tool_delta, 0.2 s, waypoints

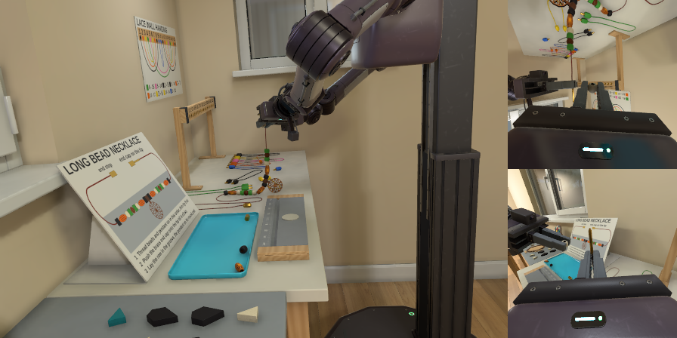R 27 170 1319, -77 0 -63, -63 2 77, 4. L 15 162 1216, -45 40 79, -89 -15 -43, 16. Base. Camera 417, -2 24 97, 100 8 0

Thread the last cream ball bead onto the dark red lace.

R500500500500499500496 L452472512489479490493 B501500500
